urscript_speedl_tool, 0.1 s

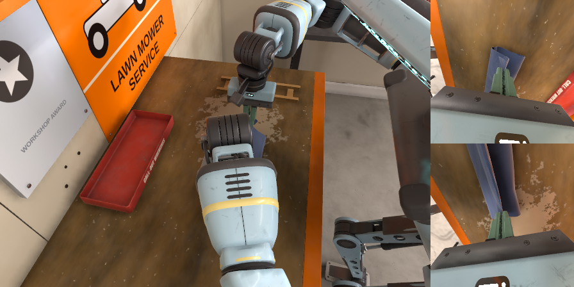R 63 569 554, -2 100 -7, -96 0 27, 3. L 11 568 337, 3 100 7, -97 1 26, 3. Base. Camera 1518, -4 76 65, 100 5 0

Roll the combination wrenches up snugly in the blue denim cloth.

speedl(in_tool([-0.004, 0.226, 0.029, -0.09, -0.01, -0.01]), a=5) # right
rq_move(242) # right
speedl(in_tool([-0.001, 0.226, 0.029, -0.12, 0.00, 0.01]), a=5) # left
rq_move(242) # left
set_base([0.000, 0.000, 0.00])
